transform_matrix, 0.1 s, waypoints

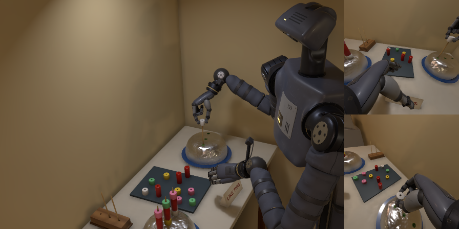R 315 -483 1016, 3 41 -91, 100 -7 0, 10, tips 15 29 124, 16 63 125, 6 44 68, -10 42 61, -22 40 55. L 271 -198 926, -15 -65 -75, -98 22 0, 96, tips 15 12 123, 21 -106 124, 4 -106 125, -13 -107 122, -28 -104 102. Camera 559 1065 1907, -6 -88 -48, -99 11 -7
right matrix: 0.065 0.997 0.028 0.315 0.910 -0.071 0.408 -0.483 0.409 -0.001 -0.913 1.016; gripper: 0.010; thumb: 0.015 0.029 0.124; index: 0.016 0.063 0.125; middle: 0.006 0.044 0.068; ring: -0.010 0.042 0.061; little: -0.022 0.040 0.055
left matrix: -0.161 -0.976 -0.145 0.271 -0.729 0.217 -0.650 -0.198 0.666 0.001 -0.746 0.926; gripper: 0.096; thumb: 0.015 0.012 0.123; index: 0.021 -0.106 0.124; middle: 0.004 -0.106 0.125; ring: -0.013 -0.107 0.122; little: -0.028 -0.104 0.102

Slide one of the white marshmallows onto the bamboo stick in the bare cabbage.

right matrix: 0.065 0.997 0.028 0.315 0.910 -0.071 0.408 -0.481 0.409 -0.001 -0.912 0.977; gripper: 0.000; thumb: 0.016 0.033 0.123; index: 0.016 0.058 0.124; ring: -0.010 0.041 0.061; little: -0.021 0.041 0.055
left matrix: -0.160 -0.976 -0.145 0.271 -0.729 0.216 -0.650 -0.198 0.666 0.002 -0.746 0.926
